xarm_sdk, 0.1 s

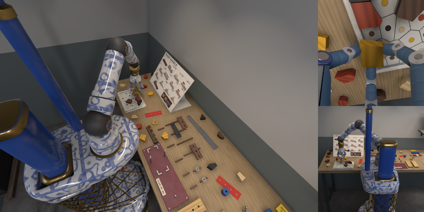R 361 442 73, 0 -1 -100, -71 70 0, 36, tips 0 -26 146, 24 14 146, -22 13 146. Base. Camera 119 -416 842, 32 60 -74, 90 -43 4
arm.set_servo_cartesian([361.4, 441.6, 72.8, -179.9, -0.4, -134.6])
arm.set_gripper_position(218)
arm.move_thumb(0.0, -25.6, 146.1)
arm.move_index(24.4, 13.6, 146.4)
arm.move_middle(-21.6, 12.8, 145.9)
base.move(0.0, 0.0, 0.0)

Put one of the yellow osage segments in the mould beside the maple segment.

arm.set_servo_cartesian([357.8, 485.6, 68.4, -180.0, 0.0, -123.1])
arm.set_gripper_position(129)
arm.move_thumb(0.0, -19.0, 143.6)
arm.move_index(14.8, 6.4, 142.4)
arm.move_middle(-14.9, 9.1, 143.5)
base.move(0.1, 0.1, 0.0)
